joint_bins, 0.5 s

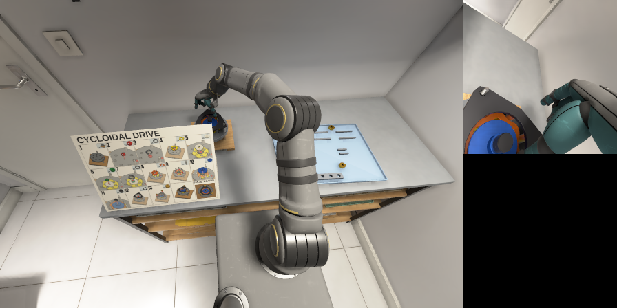R joints 4 44 26 72 11 40 -51, 595 203 148, 0 0 -100, 57 82 0, 58, tips 13 -10 103, 13 85 105, 5 36 63. Torso joints 531. Base. Head -6 57. Camera 10 152 690, 55 -6 -83, -10 -99 0

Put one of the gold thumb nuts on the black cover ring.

153 123 134 135 135 136 107 106 128 145 129 128 116 129 128 128 128 128 128 128 128 128 128
